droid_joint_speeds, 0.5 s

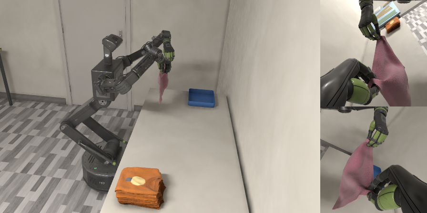R joints 117 46 -77 88 125 -77 -17, 453 -120 1146, 7 16 -98, 33 93 18, 0, tips 18 43 123, 22 58 126, 5 56 124, -12 52 122, -28 54 109. L joints 113 44 -70 88 121 -79 -14, 452 119 1144, 7 -17 -98, -34 92 -18, 0, tips 15 -43 122, 22 -58 125, 4 -58 126, -12 -53 122, -27 -54 109. Torso joints 286. Base. Camera 656 -1895 1827, -10 88 -47, 99 14 4

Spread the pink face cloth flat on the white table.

[0.01, -0.02, 0.00, 0.00, -0.01, 0.01, 0.02, 1.00, 0.000, 0.000, 0.000, 0.000, 0.000, 0.000, 0.000, 0.000, 0.000, 0.000, 0.000, 0.000, 0.000, 0.000, 0.000, -0.01, 0.02, 0.01, 0.00, 0.01, 0.00, -0.01, 1.00, 0.000, 0.000, 0.000, 0.000, 0.000, 0.000, 0.000, 0.000, 0.000, 0.000, 0.000, 0.000, 0.000, 0.000, 0.000, 0.000, 0.001, -0.244, 0.000]
